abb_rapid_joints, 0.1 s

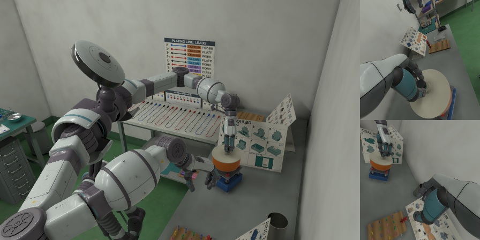R joints 122 76 -93 132 83 -63 31, 546 -242 405, 0 0 -100, 87 50 0, 44, tips 21 26 153, 34 90 155, 9 91 155. L joints 100 64 -89 107 110 -57 -41, 632 229 265, -1 0 -100, -23 97 0, 25, tips 23 -36 153, 34 -82 154, 9 -80 153. Torso joints 524. Base. Camera 648 -963 1127, -20 84 -51, 98 21 -3
T_ROB_R: MoveAbsJ [121.6,75.6,-93.4,132.1,82.5,-63.1,30.5], vmax, fine, tool0;
T_ROB_R: g_MoveTo 44.4;
T_ROB_R: Set_thumb [21.0,25.7,153.2];
T_ROB_R: Set_index [34.1,90.4,154.6];
T_ROB_R: Set_middle [9.3,90.6,154.6];
T_ROB_L: MoveAbsJ [100.4,63.6,-88.6,106.9,109.8,-57.2,-40.5], vmax, fine, tool0;
T_ROB_L: g_MoveTo 24.8;
T_ROB_L: Set_thumb [22.8,-35.9,152.9];
T_ROB_L: Set_index [33.6,-82.1,154.4];
T_ROB_L: Set_middle [8.6,-80.0,153.4];
Set_torso [524.4];
Set_base [0.0,0.0,0.0];

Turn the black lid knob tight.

T_ROB_R: MoveAbsJ [121.5,75.7,-93.4,132.1,82.5,-63.0,30.4], vmax, fine, tool0;
T_ROB_R: g_MoveTo 44.6;
T_ROB_R: Set_thumb [21.1,25.5,153.3];
T_ROB_R: Set_index [34.2,90.9,154.6];
T_ROB_R: Set_middle [9.3,91.0,154.6];
T_ROB_L: MoveAbsJ [99.5,61.1,-87.1,103.3,115.1,-63.3,-52.8], vmax, fine, tool0;
T_ROB_L: g_MoveTo 7.3;
T_ROB_L: Set_thumb [25.5,-68.4,140.0];
T_ROB_L: Set_index [31.4,-64.4,148.4];
T_ROB_L: Set_middle [7.9,-67.0,147.7];
Set_base [0.1,0.1,0.0];
